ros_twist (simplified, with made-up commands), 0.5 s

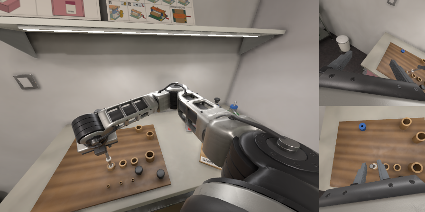R 473 -139 1014, 49 -17 -85, -33 -94 0, 30. L 450 247 1169, 82 -17 -54, -20 -98 1, 110. Base. Head -48 29. Camera 101 -67 1368, 59 -65 -48, -74 -67 0

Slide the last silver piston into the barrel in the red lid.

right_twist: {linear: {x: -0.001, y: 0.001, z: -0.007}, angular: {x: 0.00, y: 0.00, z: 0.00}}
right_gripper: {position: 0.000}
left_twist: {linear: {x: 0.000, y: 0.000, z: 0.000}, angular: {x: 0.00, y: 0.00, z: 0.00}}
left_gripper: {position: 0.110}
cmd_vel: {linear: {x: 0.000, y: 0.000}, angular: {z: 0.000}}
head: {pan: 0.00, tilt: 0.00}
